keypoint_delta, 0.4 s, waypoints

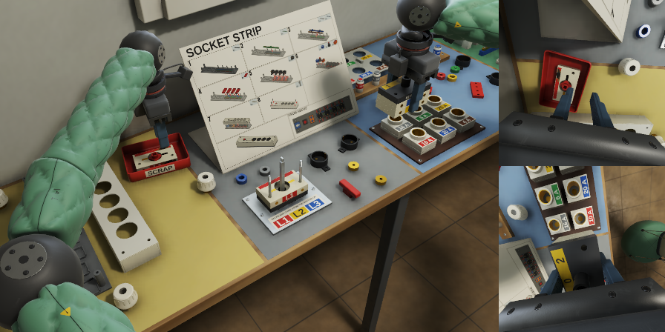R 305 589 855, 0 100 0, 54 0 -84, 56. L -232 643 825, 1 100 0, 38 -1 -93, 33. Camera 747, -3 67 74, 100 5 0

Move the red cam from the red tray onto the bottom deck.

R499499500506500491495500508 L464521527498501500501501501
